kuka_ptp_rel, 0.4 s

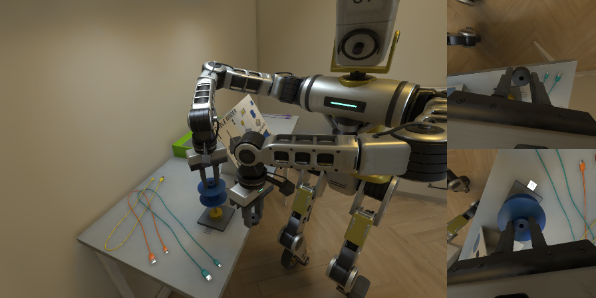R joints 113 41 -118 93 -73 77 -21, 482 -217 154, 0 0 -100, 91 -41 0, 27. L joints 94 2 -96 67 -84 86 155, 490 -40 133, 0 0 -100, 100 1 0, 32. Torso joints 382. Base. Camera 794 231 575, -56 -67 -49, -73 68 -10

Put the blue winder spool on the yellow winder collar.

R: PTP_REL {A1 -1.88, A2 -0.45, A3 -0.07, A4 -1.68, A5 0.34, A6 -0.51, A7 -1.27}
R: GRIP(1.2)
L: PTP_REL {A1 -0.01, A2 -0.04, A3 -0.01, A4 -0.08, A5 0.00, A6 0.01, A7 -0.04}
L: GRIP(22.3)
